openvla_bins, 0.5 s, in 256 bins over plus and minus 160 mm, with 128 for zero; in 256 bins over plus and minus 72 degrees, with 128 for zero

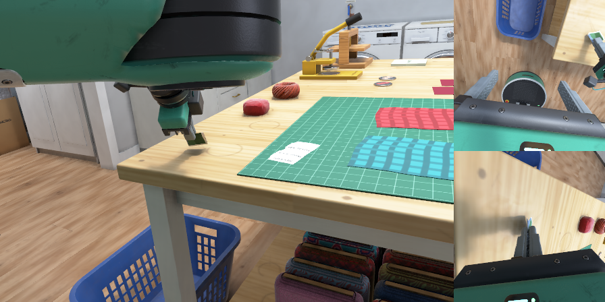R -76 -38 742, 15 51 84, 4 -86 51, 2. L -336 -229 715, 9 93 35, 86 10 -49, 110. Camera 1043, -9 -93 -35

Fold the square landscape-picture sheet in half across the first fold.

126 152 110 137 127 126 0 128 128 128 128 128 128 255
